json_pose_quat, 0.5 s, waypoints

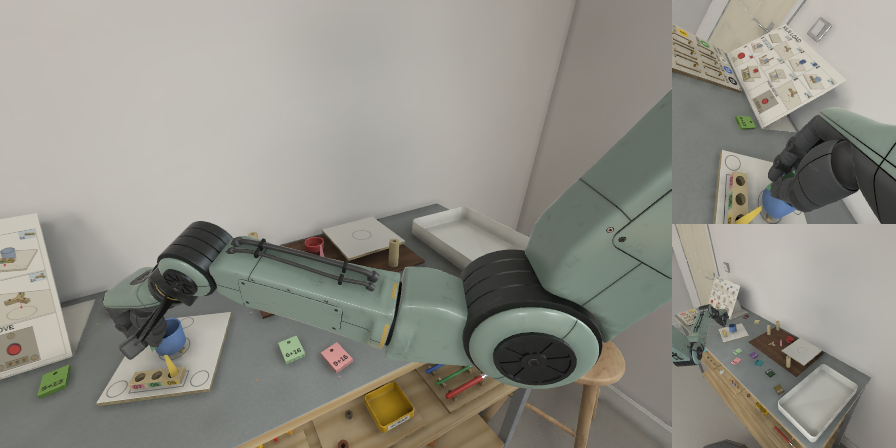R 546 521 112, 23 10 -97, 72 65 24, 0, tips 19 48 149, 31 62 150, 8 63 150, -13 49 74. Base. Camera 77 376 500, 81 -36 -46, -43 -90 -5
{"arm": {"position": [0.546, 0.521, 0.112], "rotation": [0.083, 0.405, 0.906, 0.095], "gripper": 0.000, "thumb": [0.019, 0.048, 0.149], "index": [0.031, 0.062, 0.150], "middle": [0.008, 0.063, 0.150], "ring": [-0.013, 0.049, 0.074]}, "base": [0.000, 0.000, 0.000]}

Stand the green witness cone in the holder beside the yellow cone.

{"arm": {"position": [0.539, 0.533, 0.077], "rotation": [0.089, 0.412, 0.901, 0.102], "gripper": 0.001, "thumb": [0.020, 0.051, 0.148], "index": [0.030, 0.060, 0.149], "middle": [0.008, 0.061, 0.149]}}
